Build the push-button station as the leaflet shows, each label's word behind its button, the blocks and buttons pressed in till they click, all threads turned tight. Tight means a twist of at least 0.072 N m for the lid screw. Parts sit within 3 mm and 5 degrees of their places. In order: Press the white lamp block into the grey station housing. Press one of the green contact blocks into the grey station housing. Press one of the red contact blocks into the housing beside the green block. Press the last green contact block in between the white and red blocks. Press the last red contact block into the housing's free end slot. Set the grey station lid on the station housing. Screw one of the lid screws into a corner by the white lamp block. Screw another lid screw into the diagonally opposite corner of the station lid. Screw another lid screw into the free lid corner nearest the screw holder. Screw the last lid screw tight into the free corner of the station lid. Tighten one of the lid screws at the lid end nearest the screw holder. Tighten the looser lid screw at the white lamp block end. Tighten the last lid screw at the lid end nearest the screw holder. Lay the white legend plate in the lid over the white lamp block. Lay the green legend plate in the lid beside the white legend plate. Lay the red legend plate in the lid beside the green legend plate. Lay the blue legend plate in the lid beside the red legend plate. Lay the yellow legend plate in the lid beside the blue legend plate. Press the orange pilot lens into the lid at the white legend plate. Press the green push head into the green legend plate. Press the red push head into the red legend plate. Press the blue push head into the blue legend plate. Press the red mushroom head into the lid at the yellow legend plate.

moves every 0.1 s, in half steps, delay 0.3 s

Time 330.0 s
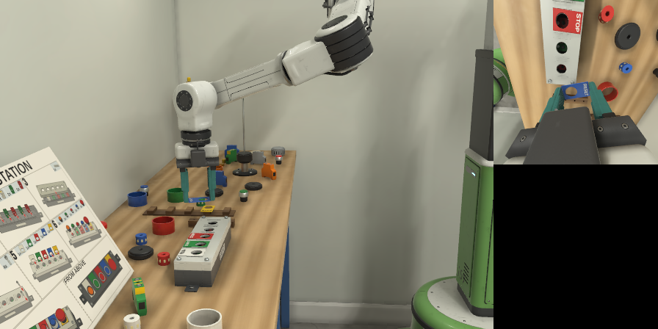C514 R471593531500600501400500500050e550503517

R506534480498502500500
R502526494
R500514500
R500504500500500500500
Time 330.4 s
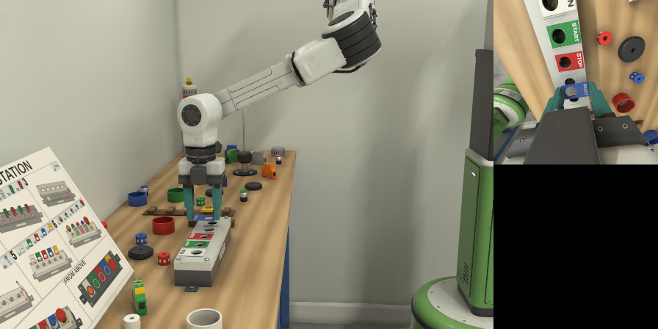C514 R474600521500600501401500511050e552505517

hold
hold
hold
hold
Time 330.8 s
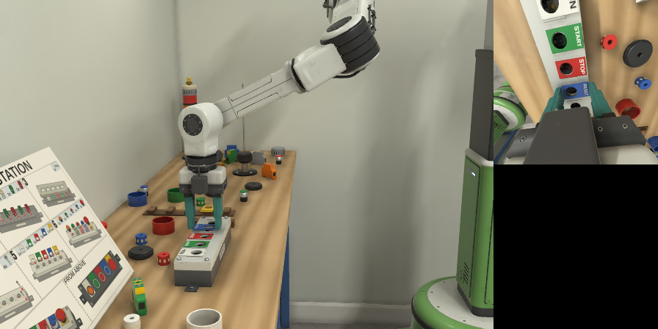C514 R474602521500600500401500511050e551506517

hold
R500502502
R500504502
R500506500
hold
R500502500
hold
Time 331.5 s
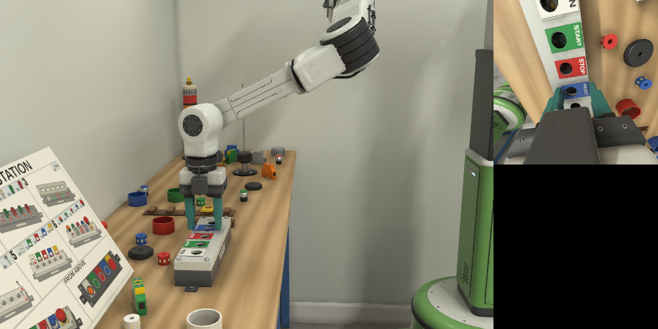C514 R474603521500600500401500511050e551506518

hold
R500502500500502500507
hold
hold
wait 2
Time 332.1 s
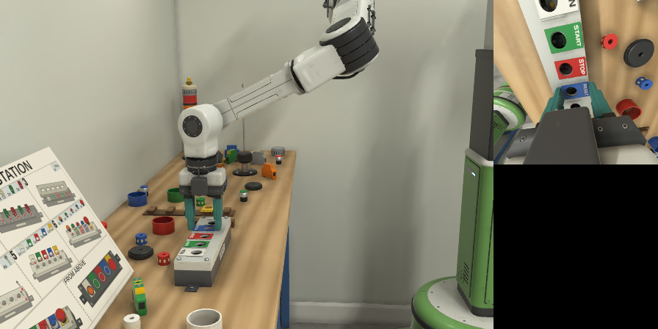C514 R474603521500600501401500512050e551506518

hold
hold
hold
R500480502500496500504
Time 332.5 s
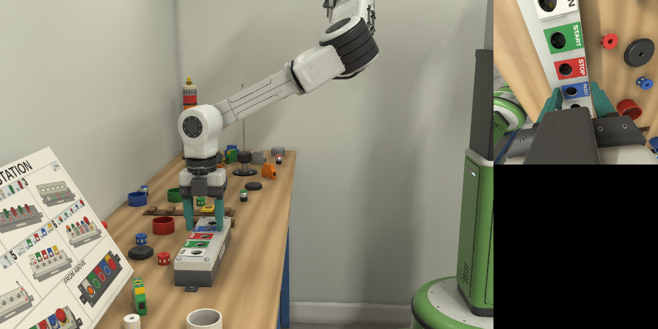C514 R474603521500600500401500512057e551506518

R500462508500490500500
R499454530500478500500e512486494
R497458554500464500500e508498498
R496468576500446500500e502510502
R494478592500434500500e492524508
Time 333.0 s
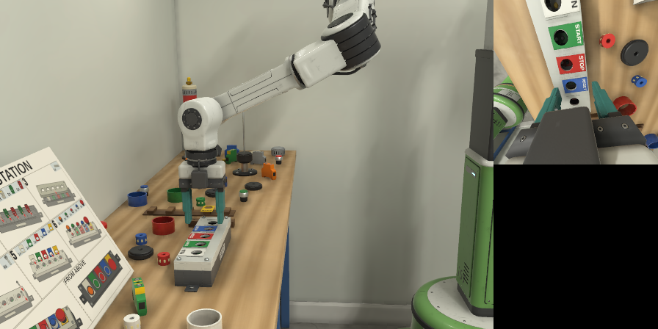C514 R474597524500600500400500504061e552504517

R492488596500426500500e486536512
R492492596500422500500e484544516
R494498594500420500500e482552522
R494498594500420500500e479556526
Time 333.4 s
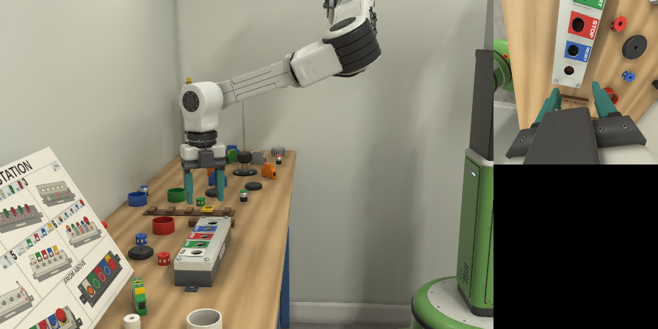C514 R473592543500600500409500458061e551508518

R494502596500422500500
R494506598500426500500
R494508592500436500500
R496512584500448500500
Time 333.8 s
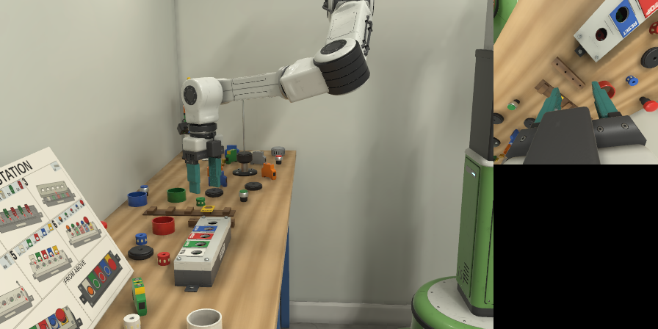C514 R471592563500600500448500415061e547520524

R498518570500466500500
R497522556500482500500
R497522534500492500500e490526522
R498520518
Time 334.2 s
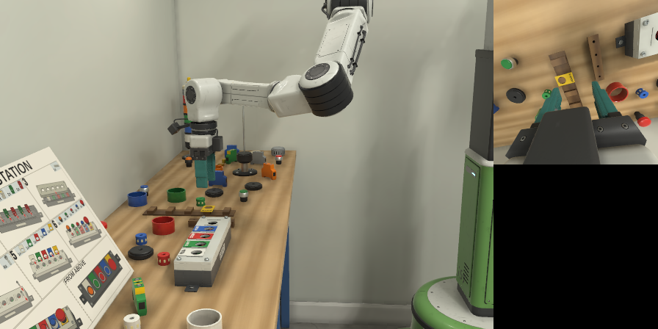C514 R471594582500600500484500401061e540531532

R500512506
hold
hold
hold
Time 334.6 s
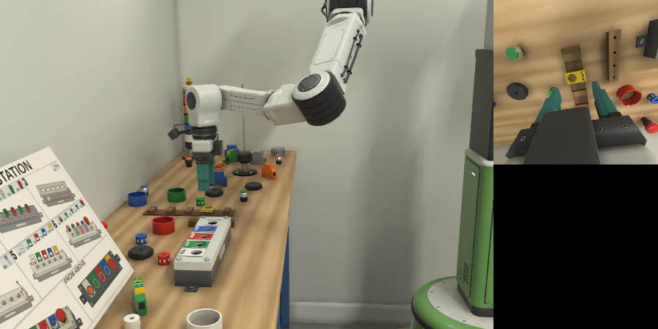C514 R470598587500600499488499401061e538535535

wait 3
R500522498
R500546498
R500554498
R500548498502498500500
R502538500
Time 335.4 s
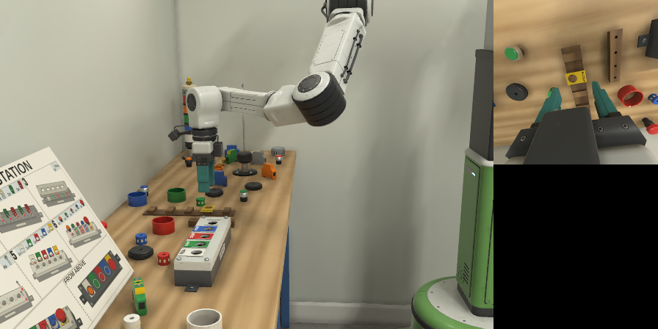C514 R470602587500600500487500401061e539536536

R502526500
R500516500
R500508500
hold
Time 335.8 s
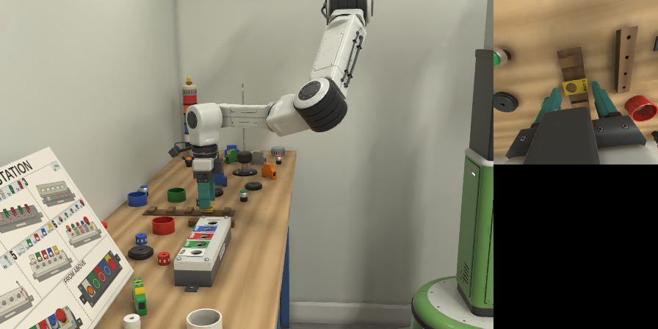C514 R470611586500600500488501401061e540539538

R500500500
R500500500500500502487
hold
hold
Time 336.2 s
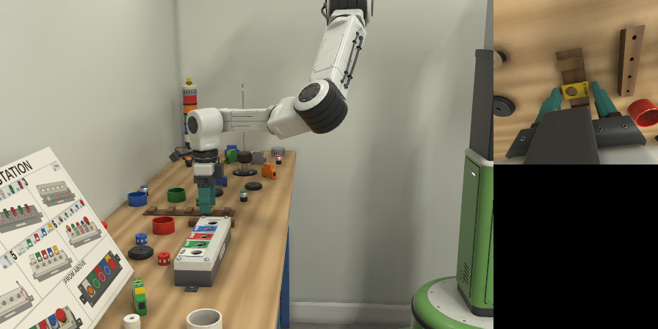C514 R470613586500600500488500401061e540539538

hold
hold
hold
R500500500500500500497
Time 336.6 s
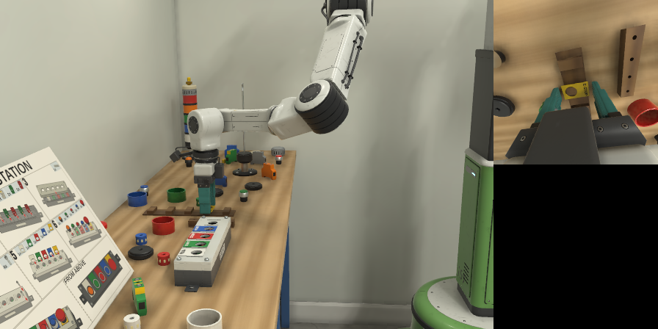C514 R470613586499600500488500401050e540539538

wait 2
R500480500
R500456500500502500500
R500436494498510500500e496474480
R502426484500524498500e495462472
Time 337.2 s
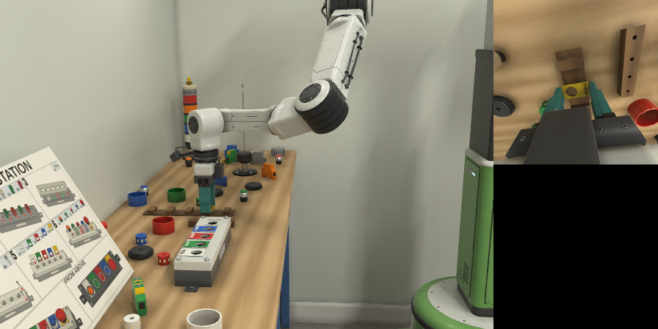C514 R470612586499600501488500401050e540539538

R505430456500546498500
R508444428500564500500
R508462414500576500500
R508478412500582500500
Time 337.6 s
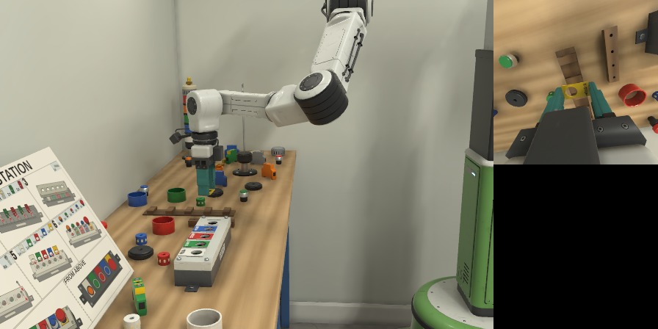C514 R471597582500600500470500405050e540530531

R510488410500586500500e527432463
R510496408500586500500e527440471
R510500408500584500500e524446477
R510506406500582500500e522450482
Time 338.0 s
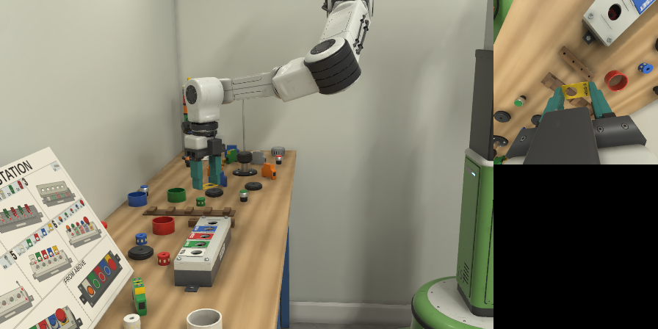C514 R473591560500600500416500445050e545513521

R510514410500572500500e518460486
R508520418500558500500e512476492
R507530438500538500500e506498498
R503536456500518500500e504510502
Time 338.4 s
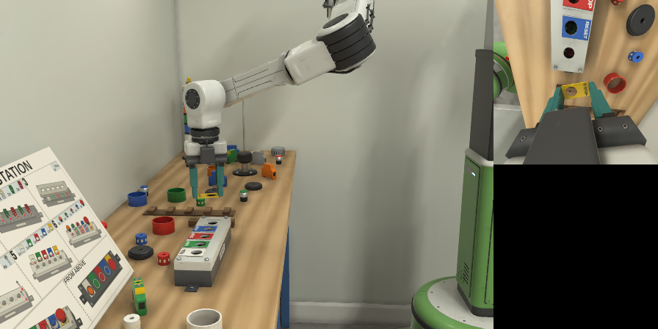C514 R474593542500600500400500493050e550502517

R504536478e500516504
R502528494498502500500e498514504
Re496514504
R500504502
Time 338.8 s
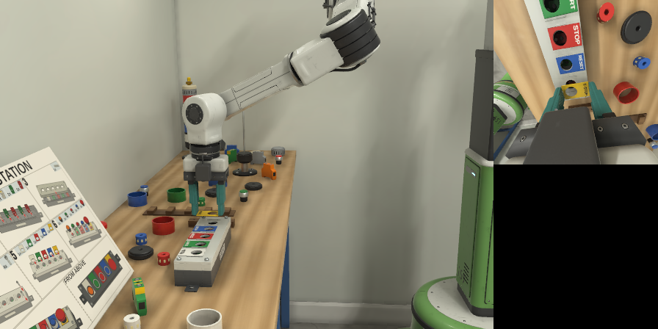C514 R475601532500600501401500511050e551503517

hold
hold
hold
hold
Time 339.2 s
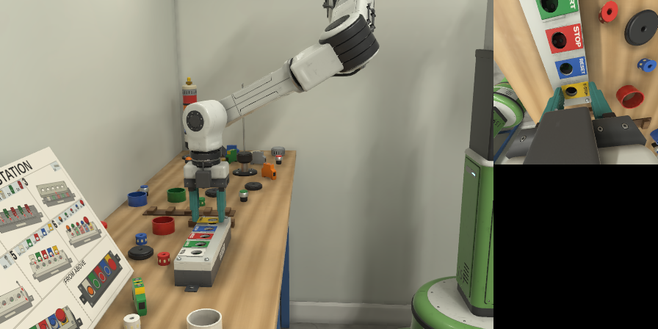C514 R475602532500600500401500512050e551505517

hold
R500502500
R500506500
R500506500
R500504500
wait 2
R500500500500500500507
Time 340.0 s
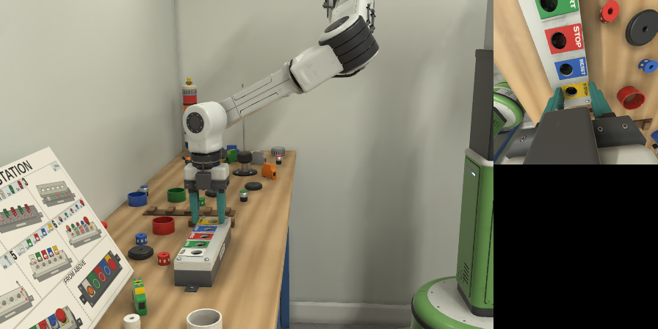C514 R475603532500600500401500512050e551506517

hold
hold
hold
hold
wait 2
